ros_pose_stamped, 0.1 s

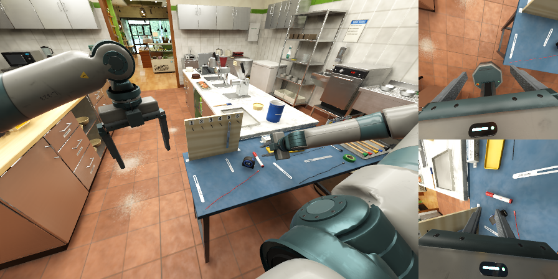R 455 -674 133, 62 -21 -76, -69 31 -65, 40. L 514 -91 374, 0 0 -100, 0 -100 0, 128. Base. Camera 125 -55 679, 65 -47 -59, -58 -81 0
right_pose: {position: {x: 0.4553, y: -0.6741, z: 0.1326}, orientation: {x: -0.518, y: 0.781, z: -0.274, w: 0.215}}
right_gripper: {position: 0.0404}
left_pose: {position: {x: 0.5144, y: -0.0907, z: 0.3736}, orientation: {x: -1.000, y: 0.000, z: 0.001, w: 0.001}}
left_gripper: {position: 0.1280}
base: {forward: 0.0000, left: 0.0000, turn_left: 0.000}

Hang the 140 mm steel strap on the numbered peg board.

right_pose: {position: {x: 0.4367, y: -0.6913, z: 0.1252}, orientation: {x: -0.431, y: 0.856, z: -0.203, w: 0.201}}
left_pose: {position: {x: 0.5144, y: -0.0906, z: 0.3736}, orientation: {x: -1.000, y: 0.000, z: 0.001, w: 0.001}}
base: {forward: 0.0001, left: 0.0000, turn_left: 0.000}
